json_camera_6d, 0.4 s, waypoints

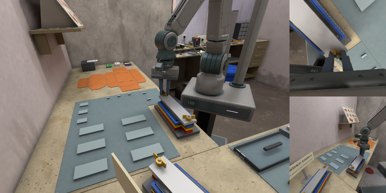R 91 -19 646, 4 88 47, -95 -11 28, 17. Base. Camera 371, -4 -88 -47
{"arm": {"position": [0.091, -0.019, 0.646], "rotation": [-0.302, 0.459, -0.836, -0.953, -0.109, 0.284], "gripper": 0.017}, "base": [0.000, 0.000, 0.000]}

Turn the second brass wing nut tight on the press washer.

{"arm": {"position": [0.091, -0.019, 0.646], "rotation": [-0.359, 0.451, -0.817, -0.932, -0.137, 0.335], "gripper": 0.000}, "base": [0.000, 0.000, 0.000]}
